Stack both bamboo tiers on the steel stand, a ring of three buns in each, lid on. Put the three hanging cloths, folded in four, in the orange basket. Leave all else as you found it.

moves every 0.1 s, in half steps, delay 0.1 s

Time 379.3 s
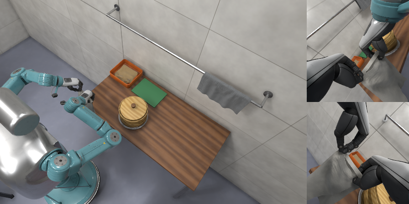C560 R421799420507599516540483590000t516544622i521556625m505553623e461785349 L403791435515599508413517454000t516456622i521448624m504447625e314780447

R532506536500506500500 L535508542500506498500
R530508536500506500500 L535510542502506500500
R528510536500506500500 L535510542502506500500
R528510534502506500500 L533510540500506498500
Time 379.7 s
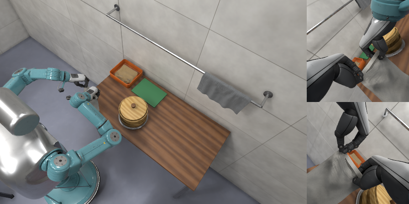C560 R429801429508599515545483588000t516544622i521556625m505553623e461785350 L411793446515599507411517458000t516456622i521448624m504447625e317780447

R528512534 L531514540500504498500
R528514534504502498500 L533518540502502496500
R528518534504500498500e504498498 L533522540504500496500
R528522532506500498500e504500496 L530526538504500496500
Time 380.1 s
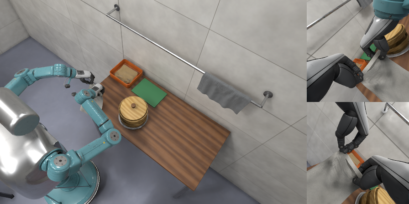C560 R434804435509598516546481587000t516544622i521556625m505553623e461784351 L417797453517598508410519460000t516456622i521448624m504447625e320782446

R528526530e502504496 L530530538502500496500
R526528530504500498500e498506498 L530534536502500496500
R524530531504500498500 L528536534502500496500
R522530529506500498500 L526536534502498494500
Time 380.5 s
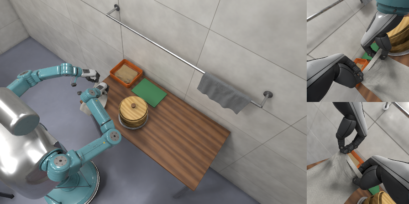C560 R440809442510598519545478586000t516544622i521556625m505553623e461785350 L424803461520598509411522460000t516456622i521448624m504447625e323784445

R522532527506500498500 L524536533504498494500
R520534525506500498500 L522538531504500494500
R519536523506500498500 L522540529504500494500
R517536523508500496500 L520544527504500492500
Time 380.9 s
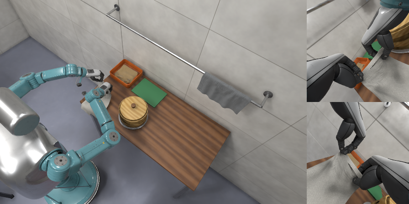C560 R445817449512596524545473585000t516544622i521556625m505553623e459788350 L430813468525596511412527460000t516456622i521448624m504447625e326787443

R517538521508500496500 L520546525504500492500
R517542521508500496500 L518548525504500492500
R515544519508500496500 L517550523504500494500
R513544517508500498500 L515550521504500492500
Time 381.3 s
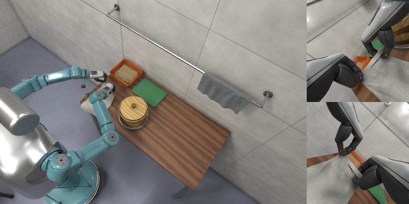C560 R448826453515595529544467584000t516544622i521556625m505553623e456791350 L434823474530595513414533461000t516456622i521448624m504447625e328791440

R513544515508500498500 L513550519504500492500
R513544515508500496500e490512501 L511550517504500492500
R511542513508500496500e490510501 L511548515504500494500e509512489
R509536511506500498500 L509544511504500494500e511508491
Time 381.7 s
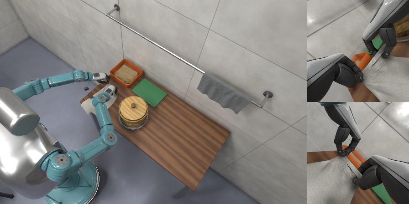C560 R451835456518592534543462582000t516544622i521556625m505553623e454794350 L436833477535592515416538462000t516456622i521448624m504447625e331795438

R504528508506500498500 L507532510504498494500
R502520504 L504526506
R502512500 L502514504502500498500
R502504500
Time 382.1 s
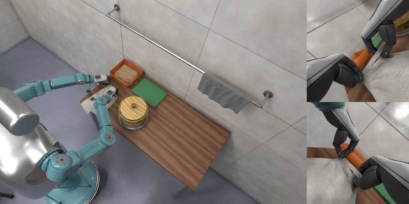C560 R451839457519592536543460581000t516544622i521556625m505553623e452796350 L437838478537591517417541462000t516456622i521448624m504447625e332796436

hold
hold
L500500500
R498494496 L498494496
R493484488498500500500 L493482488498500502500
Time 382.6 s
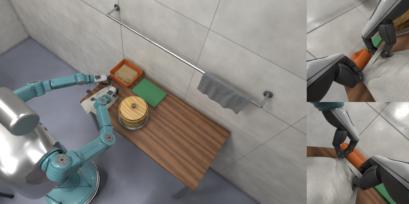C560 R451838457519592536543460581000t516544622i521556625m505553623e452796350 L437837478537591517417541462000t516456622i521448624m504447625e332796436

R487472479496500502500 L487466479498500504500
R482462473494500504500 L480454469496500506500
R478456469492500504500 L476448465496500508500
R478454469492500502500 L476446465496500508500
